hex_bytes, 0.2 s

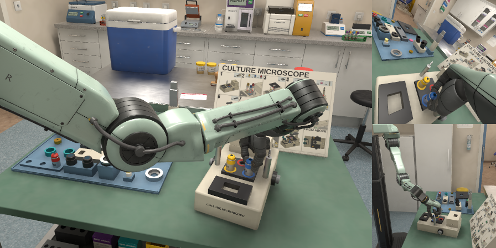R 186 442 656, 0 100 2, -28 -2 96, 7, tips 18 38 149, 22 76 151, 8 53 84, -13 51 74. Camera 561, 1 45 89, 100 -3 0

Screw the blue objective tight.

800801800800800800EA77F677580F7FB87E80C800800800800800800
